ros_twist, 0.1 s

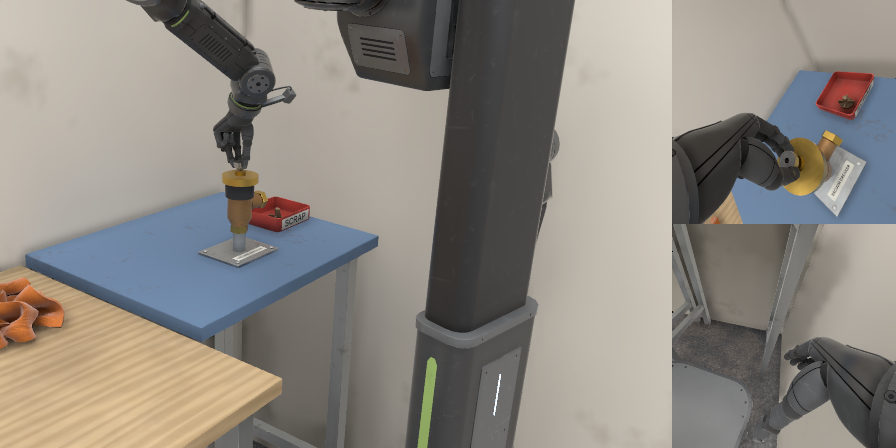R 107 -242 635, -7 36 -93, 98 -15 -13, 81, tips 13 -10 103, 18 89 104, 3 90 105, -11 90 102, -24 88 86. L 434 79 1015, -14 3 -99, -98 13 15, 17, tips 13 -24 105, 20 -53 105, 6 -54 105, -8 -36 47, -18 -35 43. Base. Camera -701 929 1402, 67 -66 -34, -69 -72 6

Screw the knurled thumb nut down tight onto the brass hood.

right_twist: {linear: {x: 0.000, y: 0.000, z: 0.000}, angular: {x: 0.00, y: 0.00, z: 0.00}}
right_gripper: {position: 0.081}
right_thumb: {thumb_x: 0.000, thumb_y: 0.000, thumb_z: 0.000}
right_index: {index_x: 0.000, index_y: 0.000, index_z: 0.000}
right_middle: {middle_x: 0.000, middle_y: 0.000, middle_z: 0.000}
right_ring: {ring_x: 0.000, ring_y: 0.000, ring_z: 0.000}
right_little: {little_x: 0.000, little_y: 0.000, little_z: 0.000}
left_twist: {linear: {x: 0.002, y: 0.008, z: -0.001}, angular: {x: 0.07, y: 0.13, z: -1.99}}
left_gripper: {position: 0.001}
left_thumb: {thumb_x: 0.000, thumb_y: 0.000, thumb_z: 0.000}
left_index: {index_x: 0.000, index_y: 0.000, index_z: 0.000}
left_middle: {middle_x: 0.000, middle_y: 0.000, middle_z: 0.000}
left_ring: {ring_x: 0.000, ring_y: 0.000, ring_z: 0.000}
left_little: {little_x: 0.000, little_y: 0.000, little_z: 0.000}
cmd_vel: {linear: {x: 0.000, y: 0.000}, angular: {z: 0.00}}
